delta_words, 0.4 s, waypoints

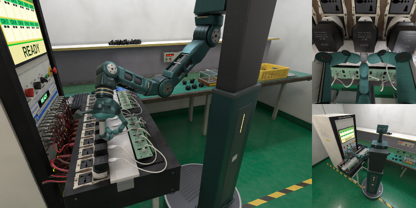R -171 370 529, 10 99 -1, 21 -1 98, 11, tips 0 -17 137, 15 8 137, -6 4 131. Base. Camera 540, -1 41 91, 100 2 0

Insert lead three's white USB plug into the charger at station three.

R right 4 down 3 away 2 tipaway 1 tipright 1 open 3t500497500i502501500m499501498 B499500500
